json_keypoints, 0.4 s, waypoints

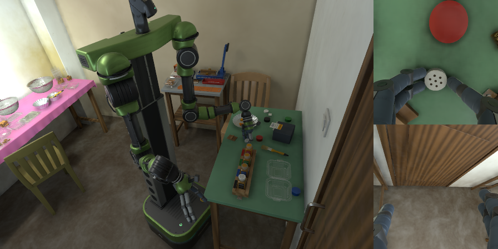R 524 -300 241, 69 -13 -72, 27 -87 41, 126, tips 0 -75 146, 12 74 147, -12 74 147. L 371 397 17, 0 1 -100, 79 -62 0, 32, tips 0 26 145, 12 -23 147, -12 -23 146. Base. Camera 919 -687 1091, -57 56 -61, 76 64 -11
{"right": {"points": [442.2, -284.5, 327.1, 504.7, -236.0, 211.0, 544.3, -363.1, 271.2], "thumb": [0.0, -74.8, 145.6], "index": [11.5, 73.7, 146.7], "middle": [-11.5, 73.7, 146.7]}, "left": {"points": [371.0, 396.8, 136.6, 391.2, 381.4, 16.5, 350.6, 413.5, 16.7], "thumb": [0.0, 26.0, 145.2], "index": [11.5, -22.8, 146.6], "middle": [-11.5, -22.9, 146.4]}, "base": [0.0, 0.0, 0.000]}

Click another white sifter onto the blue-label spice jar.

{"right": {"points": [442.1, -284.4, 327.3, 504.6, -235.9, 211.1, 544.2, -363.0, 271.3], "index": [11.5, 73.6, 146.8], "middle": [-11.5, 73.6, 146.8]}, "left": {"points": [371.3, 396.2, 142.5, 389.8, 381.9, 22.4, 351.8, 411.9, 22.7], "thumb": [0.0, 24.6, 145.4], "index": [11.5, -20.9, 146.7], "middle": [-11.5, -21.1, 146.5]}}
